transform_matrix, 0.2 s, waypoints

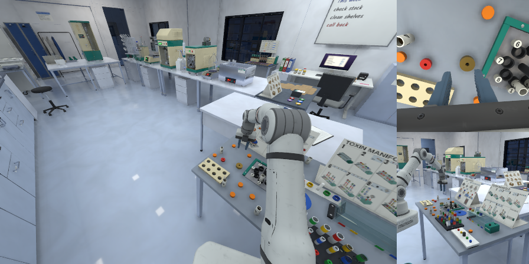R 687 76 156, -1 0 -100, -9 -100 1, 35. Base. Camera 7 174 746, 77 22 -60, 28 -96 0
matrix: 0.996 -0.085 -0.006 0.687 -0.085 -0.996 -0.005 0.076 -0.005 0.005 -1.000 0.156; gripper: 0.035
base: 0.000 0.000 0.000

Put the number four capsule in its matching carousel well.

matrix: 0.997 -0.071 -0.005 0.709 -0.071 -0.997 0.001 0.122 -0.005 0.000 -1.000 0.136
